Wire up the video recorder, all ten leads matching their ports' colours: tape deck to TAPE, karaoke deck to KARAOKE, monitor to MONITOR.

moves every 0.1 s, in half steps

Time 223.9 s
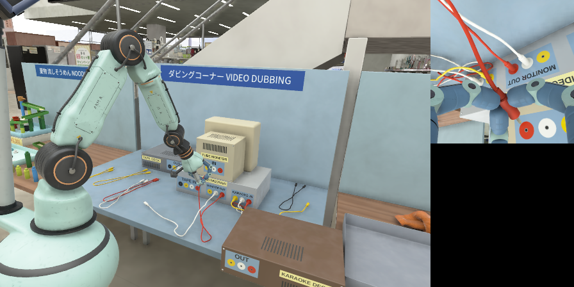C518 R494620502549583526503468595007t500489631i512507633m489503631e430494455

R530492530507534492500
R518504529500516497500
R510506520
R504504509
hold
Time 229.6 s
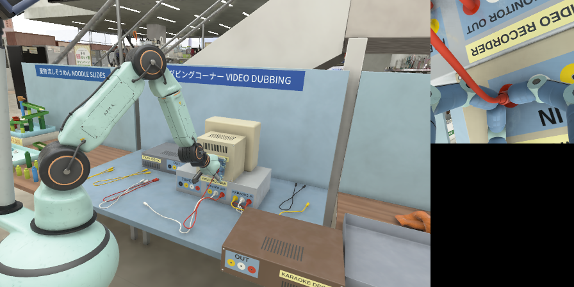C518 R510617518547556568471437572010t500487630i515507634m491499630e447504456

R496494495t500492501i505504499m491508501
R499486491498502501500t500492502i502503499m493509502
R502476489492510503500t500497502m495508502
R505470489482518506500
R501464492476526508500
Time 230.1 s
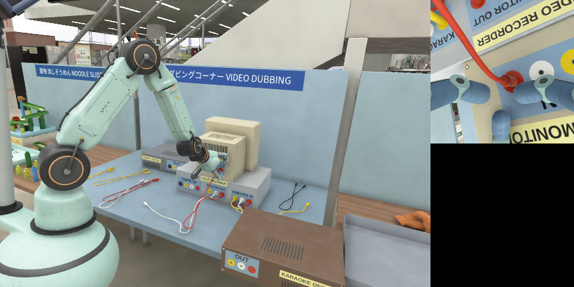C518 R510612515550561561477441578025t500479632i518510633m483509632e441499454

R500462490474532512500m499501501
R494464492478532524500
R489468495487530537500m500501500
R491470494491528539500
R497474492489528533500
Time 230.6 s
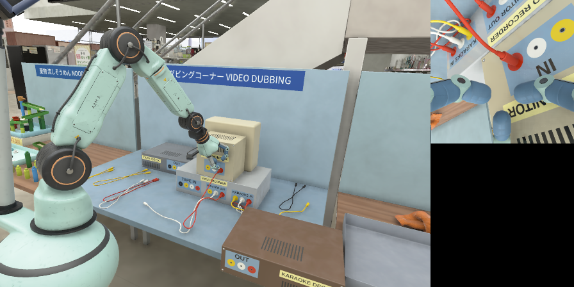C518 R508604513546582535513455588025t500480632i518510633m482510633e431493451

R498484494491520521500
R499494498
hold
hold
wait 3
R502502499
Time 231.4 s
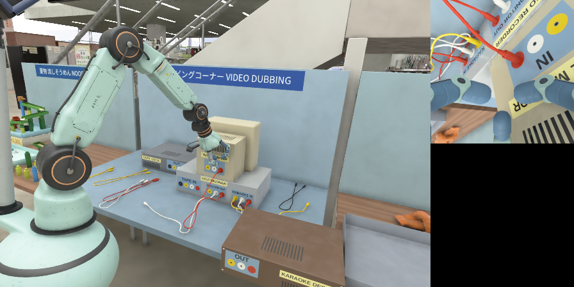C518 R508601512540587528525460588025t500480632i518510633m482510632e431493451

hold
hold
hold
R475506506498496501500
R445512510497492502500
R415516515496486501500
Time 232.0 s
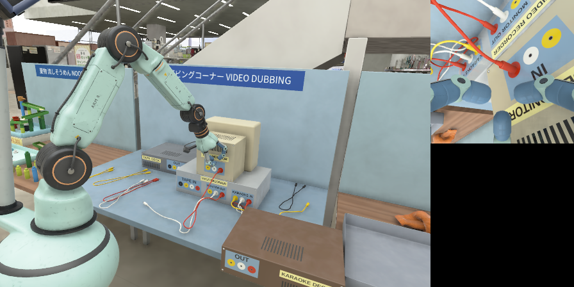C518 R502603513539588528523461589025t500480632i518510633m482510632e429492451

R393520519493482500500
R379526521491478501500
R378526522492476503500
R381526523491476504500
R381526523491474504500
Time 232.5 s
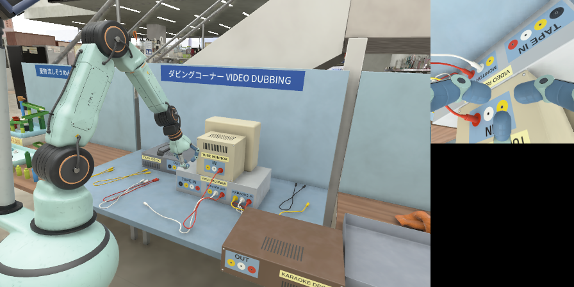C518 R471609518533590529505468595025t500480632i518510633m482510632e419489452

R379528521490472503500
R378528522490470503500
R379528521488470504500
R378528522488470504500
R379528521489470505500
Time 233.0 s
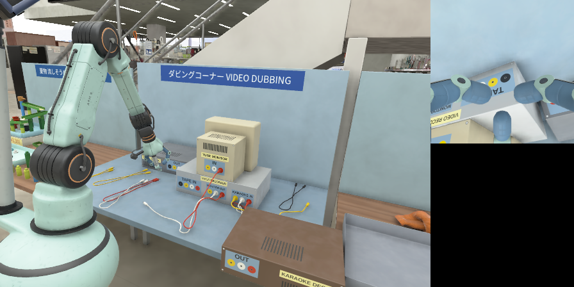C518 R438616524524593527479478595025t500480632i518510633m482510632e410489456

R382528522489468505500
R382526522488468504500
R379528524488468504500
R378528522488468504500
R382526522489468505500
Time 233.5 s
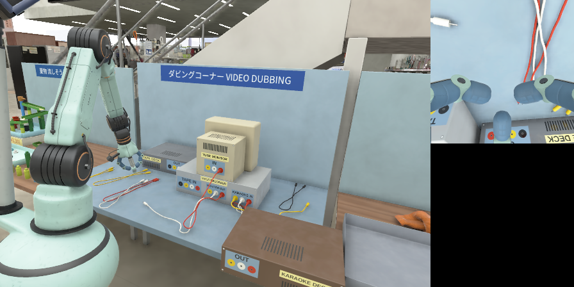C518 R406623530514596522453487587025t500480632i518510633m482510632e401493466

R382526522489466505500
R383526523488468504500
R379528524488468504500
R381528523488470504500
R382526522489470505500
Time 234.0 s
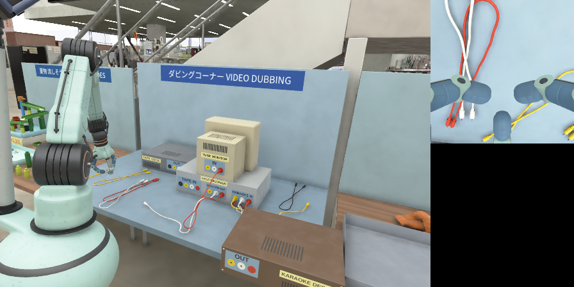C518 R376630535507599515431494572025t500480632i518510633m482510632e388501476

R381526523491472504500
R381526523491474504500
R382526522491474504500
R383526523492474503500
R381528523492476503500
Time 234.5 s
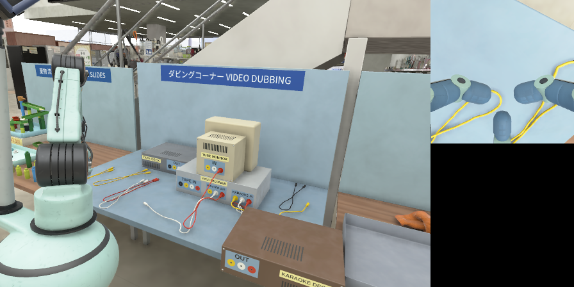C518 R340638541502600506414499550025t500480632i518510633m482510632e371514485

R382530522492478503500
R391532520492482503500
R426540514495486504500
R463548507498492501500
R490532503
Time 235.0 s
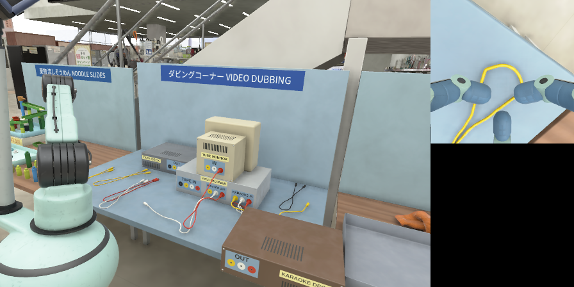C518 R317648545501600500407501537025t500480632i518510633m482510632e357531491

R498510501501498502500
hold
R502500499
R502502499
R503510490500502500500
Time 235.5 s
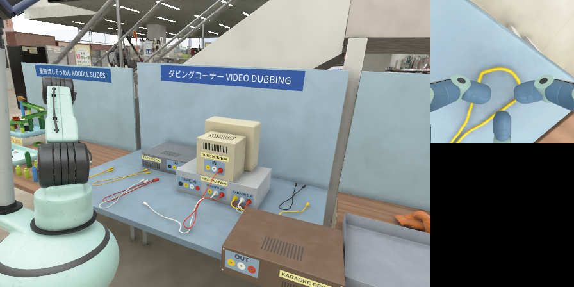C518 R316649545500600500407500536025t500480632i518510633m482510632e357532491

R505516479
R506520474
R506522474
R503526483
R501526494
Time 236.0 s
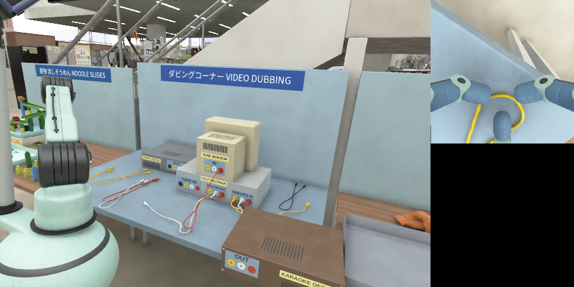C518 R318655539500600500407500537025t500480632i518510633m482510632e356532491

R500522500
R501516502
R500508500
R500504500
Rt500505500i496498500m504498500
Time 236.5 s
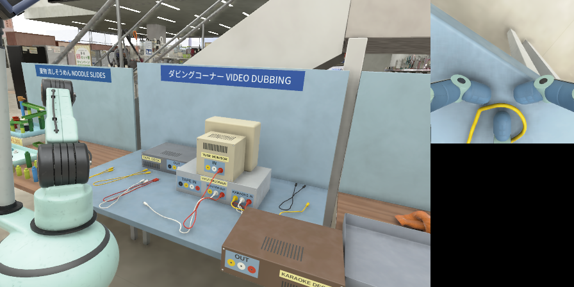C518 R318658539500600500407500537024t500480632i518510632m483510632e355534492

hold
hold
Rt500503501i496498501m503498501
Rt500503501i497498501m503498501
Rt500503501i497498501m503498501
